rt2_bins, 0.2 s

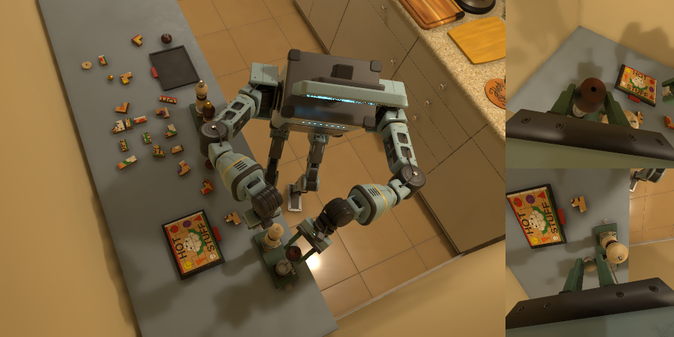R 580 -216 271, 1 -1 -100, -54 84 -1, 24. L 663 -89 254, 53 -54 -65, -71 -70 0, 53. Base. Camera 994 -328 1514, -44 6 -90, -8 99 10

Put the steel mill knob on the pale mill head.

0 128 128 128 128 128 128 227 132 127 122 127 127 128 142 128 128 128
